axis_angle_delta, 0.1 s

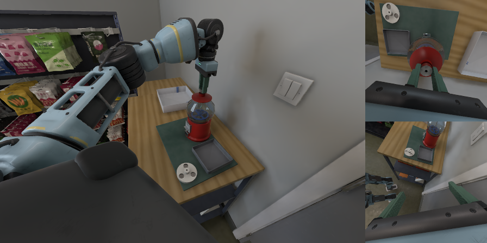R 310 -193 1215, 38 50 -78, 92 -11 38, 110. L 617 309 1130, 0 0 -100, 57 82 1, 28. Base. Head 39 40. Camera 157 54 1369, 59 48 -64, 63 -78 0

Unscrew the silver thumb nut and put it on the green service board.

right position: 0.0 0.0 0.0
left position: 0.0 0.0 0.3; rotation: 0.08 -0.09 -0.99 3.9; gripper: 2.4
base: 0.0 0.0 0.0
head: -0.1 0.0
